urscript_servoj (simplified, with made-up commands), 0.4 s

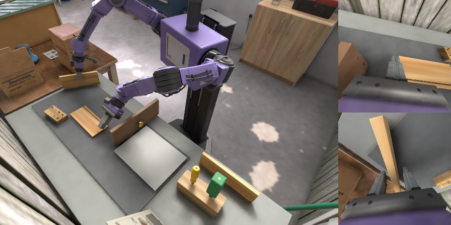R joints 134 11 -13 94 12 -28 2, 569 -394 844, 25 -7 -97, 27 96 0, 45. L joints 106 6 49 97 22 83 102, 591 42 839, 78 19 -59, 24 -97 1, 0. Torso joints 697. Base. Camera 677 723 1624, -39 -55 -74, -84 55 4
right: servoj([2.3326, 0.1877, -0.2185, 1.6369, 0.2103, -0.4836, 0.0426])
right: rq_move(133)
left: servoj([1.8460, 0.1031, 0.8486, 1.6974, 0.3784, 1.4514, 1.7847])
left: rq_move(255)
set_torso([0.697])
set_base([0.000, 0.000, 0.0000])

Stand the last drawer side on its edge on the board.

right: servoj([2.4859, 0.1614, -0.2431, 1.7149, 0.2374, -0.5794, 0.0925])
left: servoj([1.8458, 0.1027, 0.8488, 1.6965, 0.3789, 1.4513, 1.7842])
left: rq_move(243)
set_base([0.000, 0.000, -0.0002])
